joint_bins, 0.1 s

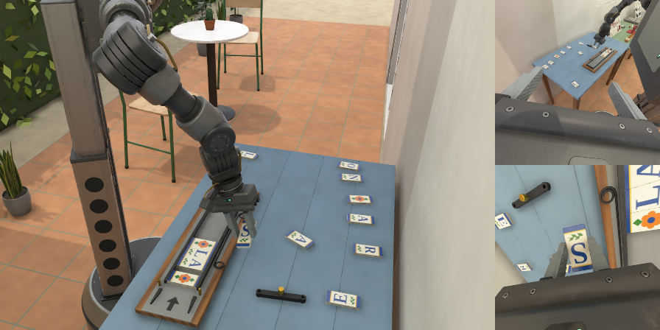R joints 27 94 -77 110 -28 -25 40, 285 -625 90, 23 -18 -95, -81 51 -30, 34. L joints 18 64 27 140 -64 41 -98, 340 258 496, 16 -93 -33, -98 -11 -17, 110. Torso joints 905. Camera 102 -1443 798, 19 83 -53, 97 -23 0

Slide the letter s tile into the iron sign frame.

128 130 128 122 123 141 147 46 128 128 128 128 128 128 128 255 128
